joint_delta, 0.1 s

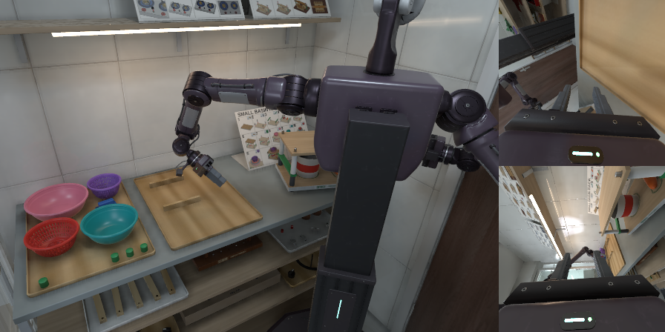R joints -35 40 27 122 -65 43 -68, 330 -173 314, 26 97 2, 2 2 -100, 44. L joints 55 92 -110 70 -74 65 14, 158 491 135, -6 -81 -59, 55 47 -70, 42. Torso joints 856. Base. Camera -909 110 823, 85 21 -48, 26 -97 2

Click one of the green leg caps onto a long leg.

R501500500500500500500500 L478550497522540432441500 B500500500
